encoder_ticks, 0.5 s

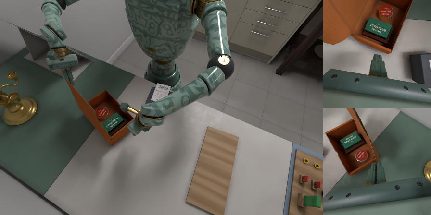R joints 76 50 -71 104 88 -70 20, 575 -182 192, 47 37 -80, 75 -65 14, 2. L joints 88 34 -90 67 130 -76 -50, 603 162 139, 6 -48 -88, -99 10 -13, 0. Torso joints 328. Base. Camera 787 391 803, -42 -21 -88, -47 88 1
2916,2623,1238,3233,3051,1253,2278,2,3048,2436,1026,2811,3527,1182,1477,0,328,0,0,2048

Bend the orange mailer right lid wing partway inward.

2912,2615,1234,3219,3056,1253,2273,0,2980,2376,998,2753,3503,1239,1407,0,327,0,0,2048
